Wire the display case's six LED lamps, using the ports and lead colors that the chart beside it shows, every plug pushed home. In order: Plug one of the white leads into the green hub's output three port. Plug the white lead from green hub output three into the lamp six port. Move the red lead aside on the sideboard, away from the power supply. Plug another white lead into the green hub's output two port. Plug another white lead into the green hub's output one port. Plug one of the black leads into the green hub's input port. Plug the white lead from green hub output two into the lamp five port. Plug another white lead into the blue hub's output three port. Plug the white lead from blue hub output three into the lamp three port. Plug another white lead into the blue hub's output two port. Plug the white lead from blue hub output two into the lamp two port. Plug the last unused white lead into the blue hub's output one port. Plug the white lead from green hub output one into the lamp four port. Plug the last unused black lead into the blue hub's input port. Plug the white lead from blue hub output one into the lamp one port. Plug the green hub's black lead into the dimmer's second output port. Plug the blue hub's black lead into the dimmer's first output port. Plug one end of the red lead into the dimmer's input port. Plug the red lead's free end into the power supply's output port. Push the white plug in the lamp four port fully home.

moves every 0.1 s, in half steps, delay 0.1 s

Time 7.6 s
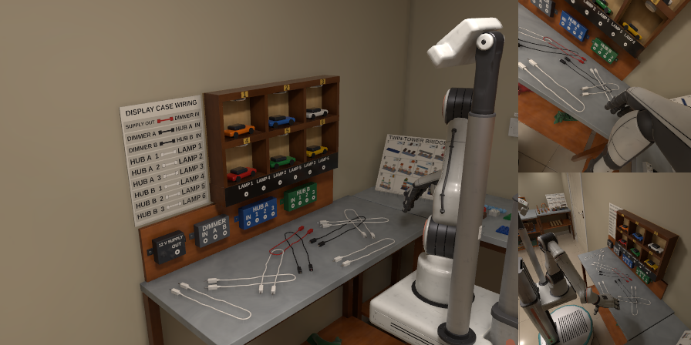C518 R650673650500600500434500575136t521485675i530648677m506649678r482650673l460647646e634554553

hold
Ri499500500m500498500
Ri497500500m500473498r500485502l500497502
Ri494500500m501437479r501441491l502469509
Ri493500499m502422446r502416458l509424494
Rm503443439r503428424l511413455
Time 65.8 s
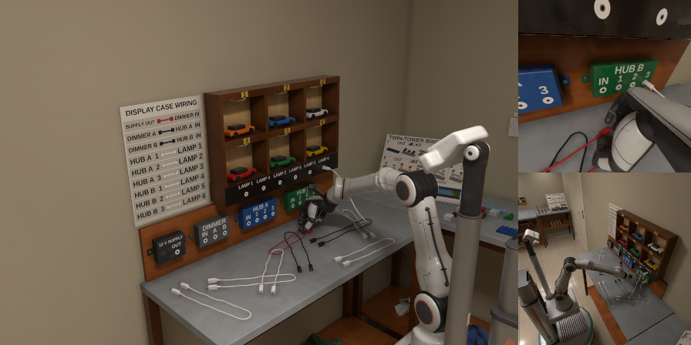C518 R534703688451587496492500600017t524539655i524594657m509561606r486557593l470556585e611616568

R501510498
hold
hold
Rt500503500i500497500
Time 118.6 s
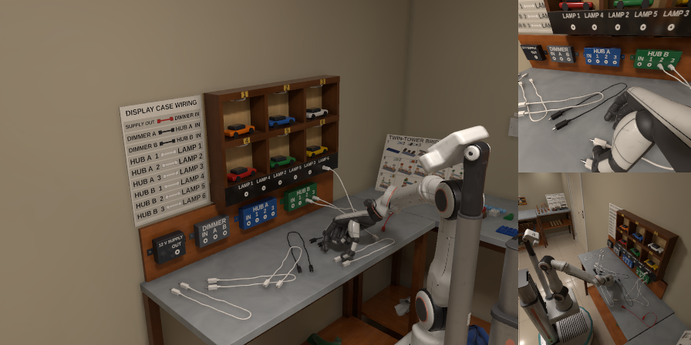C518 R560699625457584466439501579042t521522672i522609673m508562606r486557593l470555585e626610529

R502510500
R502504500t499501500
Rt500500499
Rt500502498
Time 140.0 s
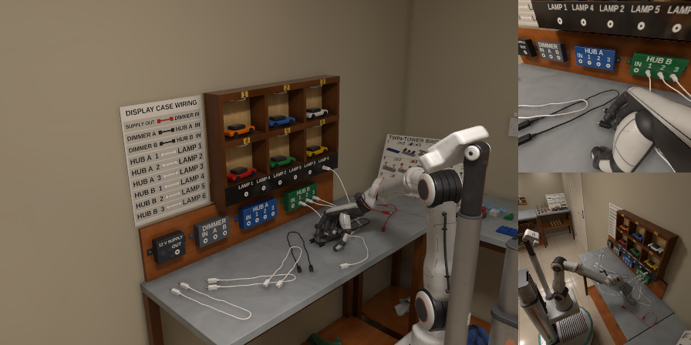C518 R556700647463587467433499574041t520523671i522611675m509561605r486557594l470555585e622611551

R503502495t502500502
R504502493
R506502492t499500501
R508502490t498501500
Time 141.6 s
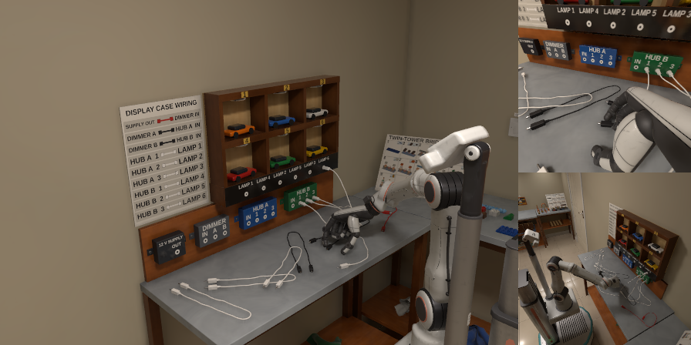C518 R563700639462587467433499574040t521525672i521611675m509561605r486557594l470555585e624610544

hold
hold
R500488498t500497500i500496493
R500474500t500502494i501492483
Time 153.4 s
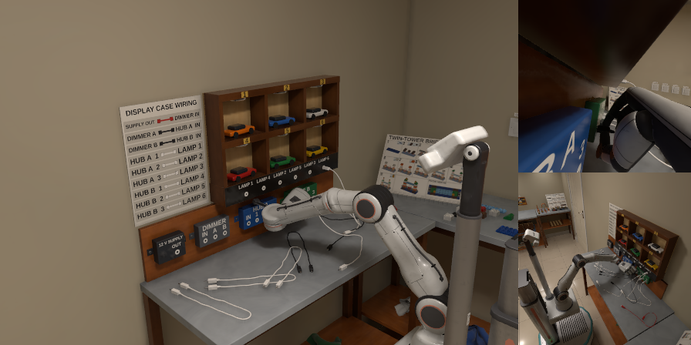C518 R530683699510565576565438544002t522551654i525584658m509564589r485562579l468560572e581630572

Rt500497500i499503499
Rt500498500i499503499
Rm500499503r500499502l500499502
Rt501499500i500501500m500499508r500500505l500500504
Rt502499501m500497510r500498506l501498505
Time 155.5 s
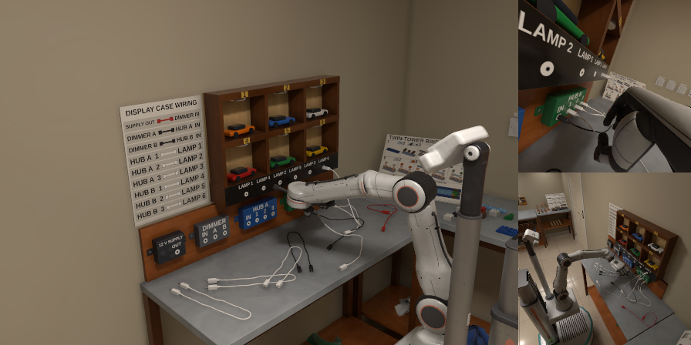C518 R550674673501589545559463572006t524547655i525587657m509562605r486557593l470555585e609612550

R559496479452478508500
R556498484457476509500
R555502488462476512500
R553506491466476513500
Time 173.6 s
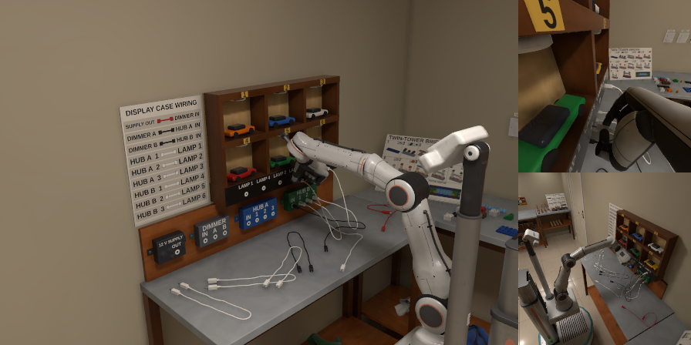C518 R534649684466583544580502559000t525554653i525582658m509564588r485561579l469559572e602615560

Rt501505498i502491495
R500496500t501506498
R496496501t501508497i502489494
R493496504t501510496i502487493
R493496506t502512495i503486492
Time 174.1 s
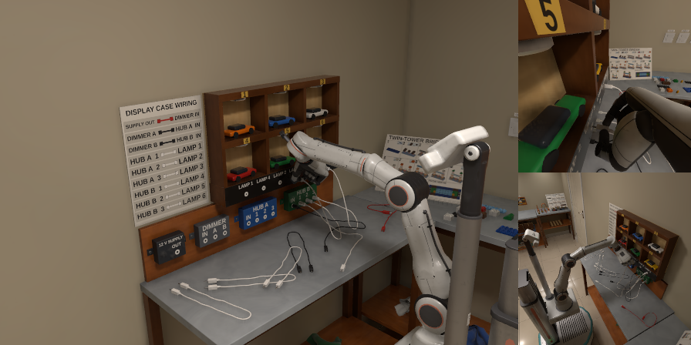C518 R533648684466583544581502559000t525553653i526582658m509564588r485562579l469559572e602616560

R491494506t502513494i503484491
R491496506t503515494i504483490
R491498506
hold
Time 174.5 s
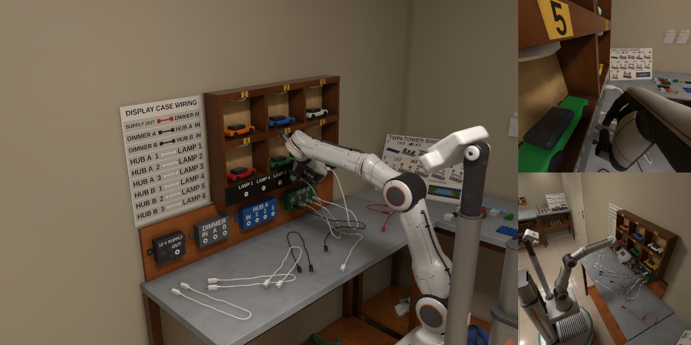C518 R532648685466583544581502559000t525554653i528582658m509564588r485562579l469559572e600617562

Ri501482489
hold
hold
R493500504
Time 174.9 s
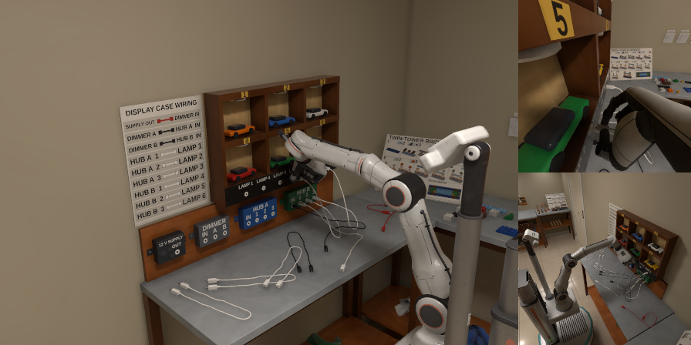C518 R532648686466583544581502559000t525555653i531582658m509564588r485562579l469559572e600617562

R489500507
R488500509
R488500509
Rt505514494i498482489
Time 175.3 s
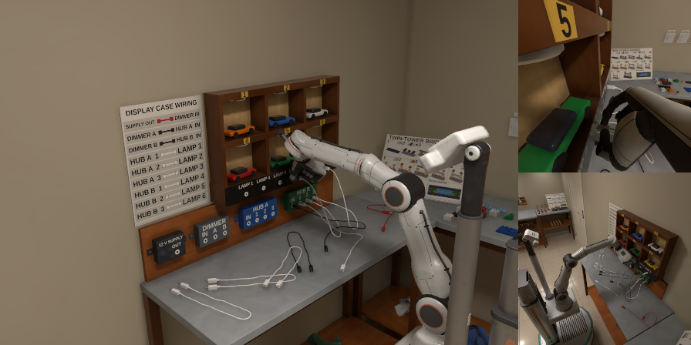C518 R531647687466583544581502559000t524555653i532582657m509564588r485562579l469559572e599617563

R493500504
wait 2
R496502501t503507497i498489494
R500502500t499500500i500499500
Rt499499500i500501500
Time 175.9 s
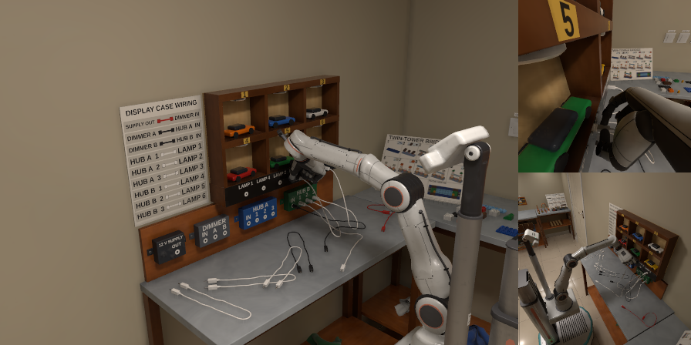C518 R531647687466583545581502559000t524554653i531582658m509564588r485562579l469559572e600617562

Rt500499500i501502500
R500502498t501498500i501502500
Rt500497500i500503500m500500501r500500501l500500501
Rt500496500i499503499m500499502r500499501l500499501
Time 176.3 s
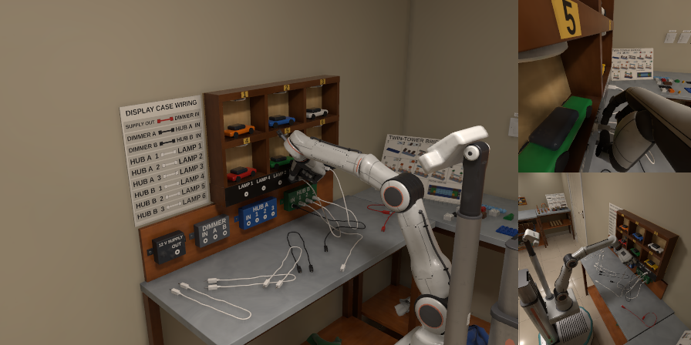C518 R531648687466583544580502559001t524552653i532585658m509564588r485561579l469559572e600617562

R502498500t500498500i499503499
Rt501498501i498501500m500499505r500499502l501498503
Ri497500500m500499508r500499505l501499505
R505494495t500498501i496499500m500498510r500498505l501499504
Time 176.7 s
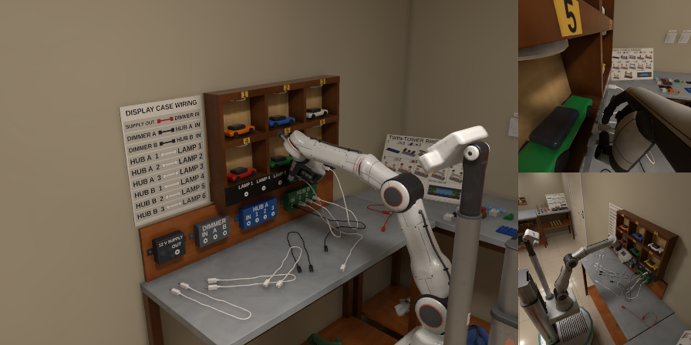C518 R531648687466583544580502559005t524549653i530588657m509563592r486560581l469558574e599617562

R518480481m499499510r500496506l501498507
R530466464500498498500t500499501i497499500r500497506
R527458436496478493500m500501504r500498505l501499506
R511464413492456485500l501500503
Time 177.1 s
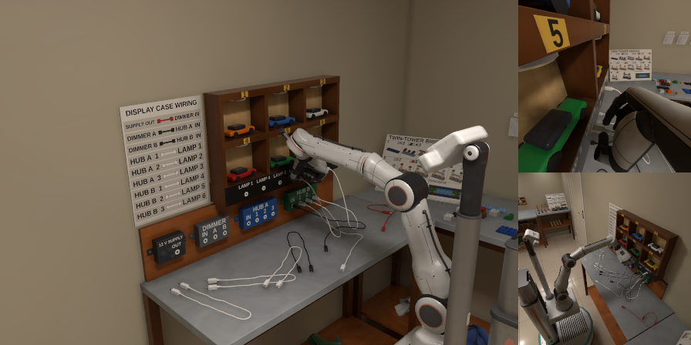C518 R535643681466584543579501562006t524547654i526587657m509562604r486556589l469555581e606613555

R495478404490442484500i499500499r500500503l501500502
R481500406488436484500m500500501
R475522409485434487500r500501502l500500501
R473536408483432490500
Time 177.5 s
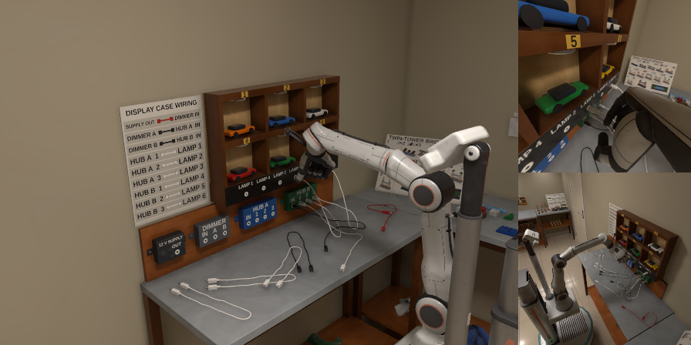C518 R533641659462590521545498589006t524547655i525587656m509562605r486556593l470555584e619610542

R474548412484434494500r500501501
R473556414483436498500
R474562420484440500500
R474564422486442501500
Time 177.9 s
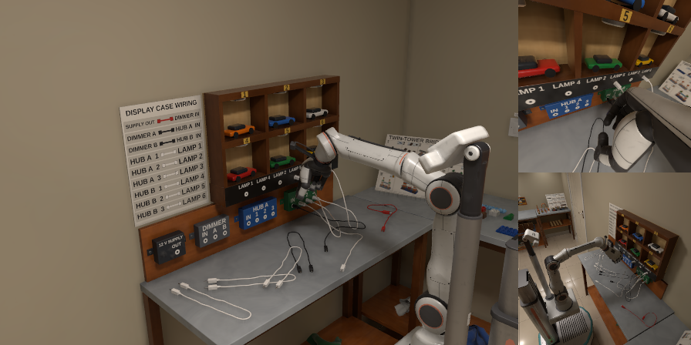C518 R527653639465593492498508600006t524547655i525587656m509562605r486557594l469555585e625609536

R474568420489442505500
R475566424492446508500
R475566426492448508500
R475568424492450510500
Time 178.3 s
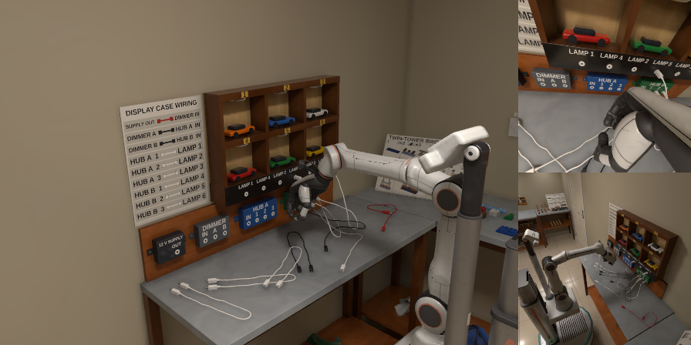C518 R521668620471592472456513589006t524547655i525587656m509562605r486557594l469555585e627609533

R475568426495452514500
R478568427496454516500
R478566429498458515500
R479562433499462515500
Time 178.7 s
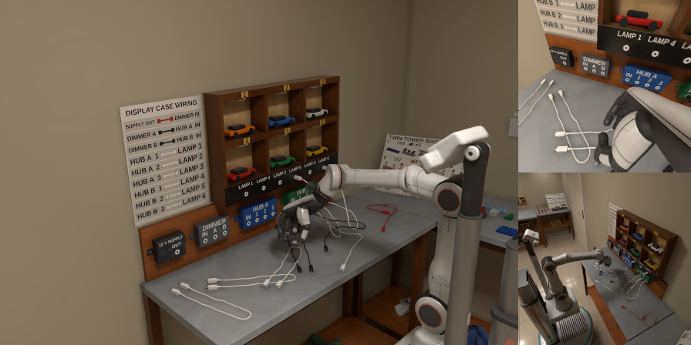C518 R517682604476589461427510567006t524547655i525587656m509562605r486557594l469555585e627609534

R483556438499468515500
R486546452499474513500
R491532465499482511500
R494522475500488508500
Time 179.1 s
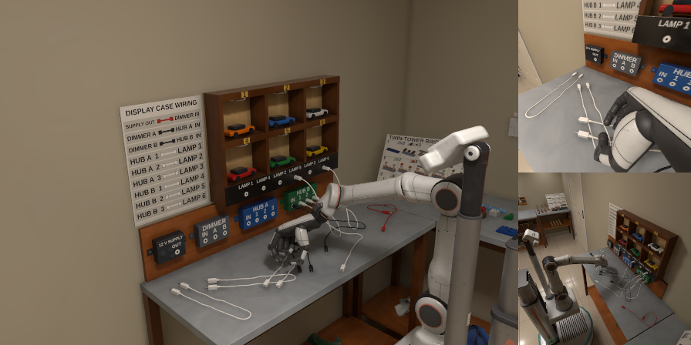C518 R513693591478587457412502548006t524547655i525587656m509562605r486557594l469555585e626609535

R497510486499494504500
R499504496
hold
hold
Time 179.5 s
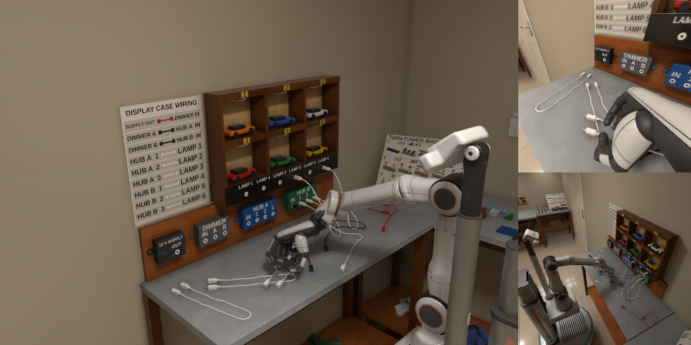C518 R512696589478587456410500544006t524547655i525587656m509562605r486557594l469555585e625609536

R495506487
R490514476
R486518470500498500500
R487516472
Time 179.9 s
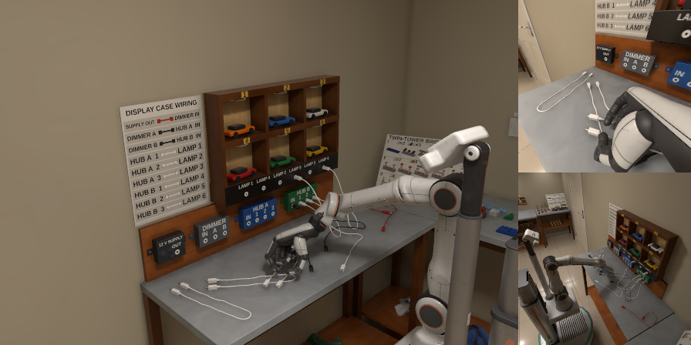C518 R511698585478587455410500544006t524547655i525587656m509562605r486557594l469555585e625609536

R491520480
R495520489
R499516496
R501510498
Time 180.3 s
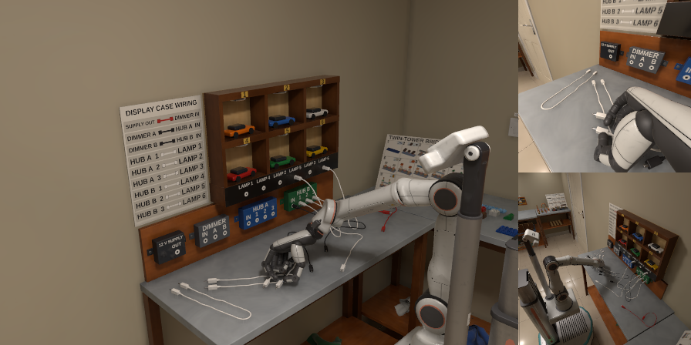C518 R508702582479587455410500544006t524547655i525587656m509562605r486557594l469555585e625609536

hold
hold
hold
hold
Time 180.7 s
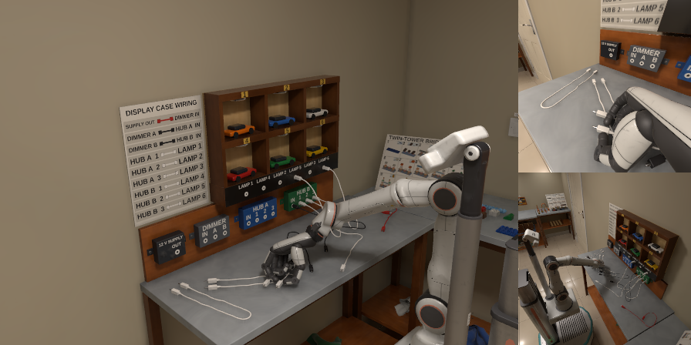C518 R508703581478587455410500544006t524547655i525587656m509562605r486557594l469555585e625609536

hold
R500500502498500500500
hold
R500500502500500500500
hold
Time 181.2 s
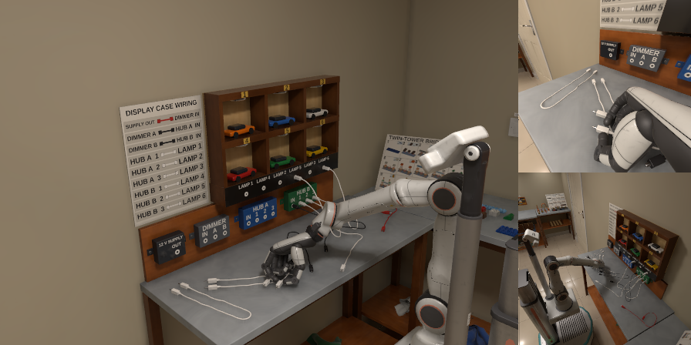C518 R508703582478586454410500544006t524547655i525587656m509562605r486557594l469555585e624609537

hold
R502500500
R502502500
R502504500
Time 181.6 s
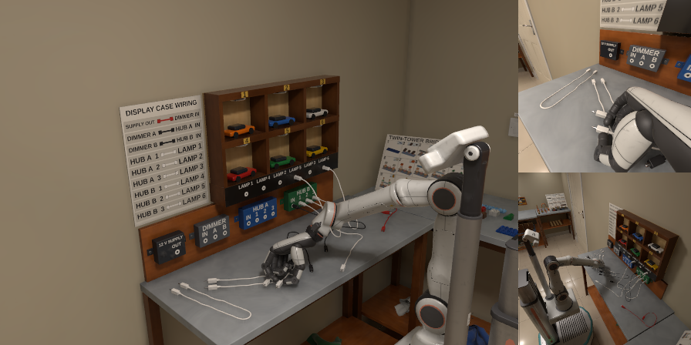C518 R508703582478586455410500544006t524547655i525587656m509562605r486557594l469555585e624609537

R502506500
R500506500
R500506500
R502506500i500500501
